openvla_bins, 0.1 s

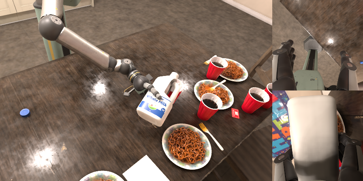R 94 49 869, 61 69 -39, 7 44 89, 84, tips 0 -57 145, 23 46 147, 0 45 147, -23 46 147. L 29 -620 1091, -10 67 74, -13 73 -68, 126, tips 0 76 145, 23 -74 147, 0 -74 147, -23 -74 147. Camera 805, 10 -67 -73

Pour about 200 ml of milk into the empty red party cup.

128 128 128 128 128 128 141 128 128 128 128 128 128 128 128 128 128 128 128 128 128 128 128 128 128 255 128 128 128 128 128 128 128 128 128 128 128 128
